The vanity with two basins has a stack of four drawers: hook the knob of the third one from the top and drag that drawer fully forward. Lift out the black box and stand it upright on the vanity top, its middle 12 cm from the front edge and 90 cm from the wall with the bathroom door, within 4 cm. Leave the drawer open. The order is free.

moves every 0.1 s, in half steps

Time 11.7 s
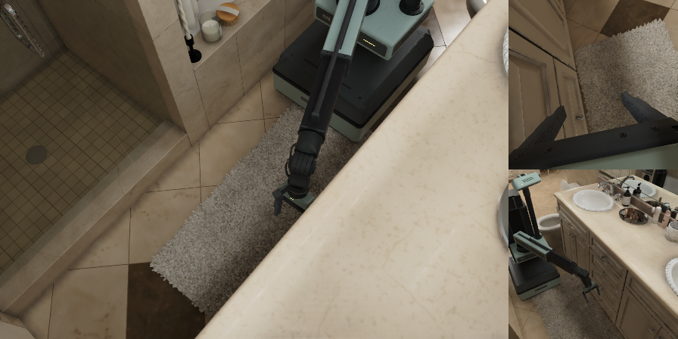C564 R507876382488593466425514565110e523813428

R500508500e500510500
hold
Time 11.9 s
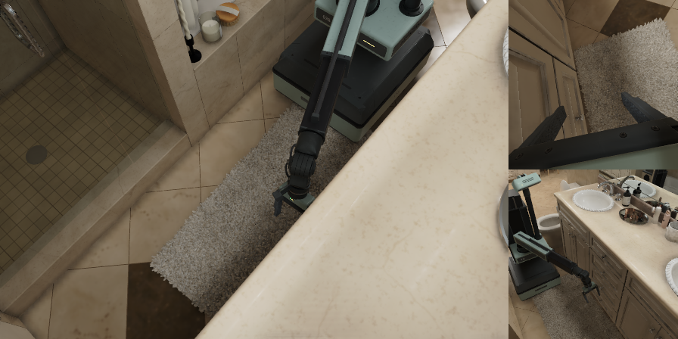C564 R507877382488593466425514565110e523814428

hold
R513500492
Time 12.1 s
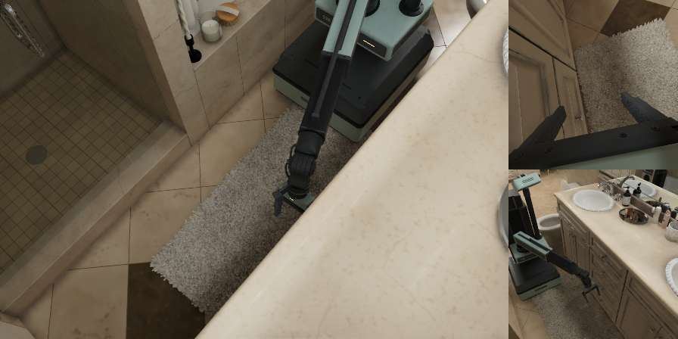C564 R507877382488593466425514565110e523814428

R529500480
R545500470
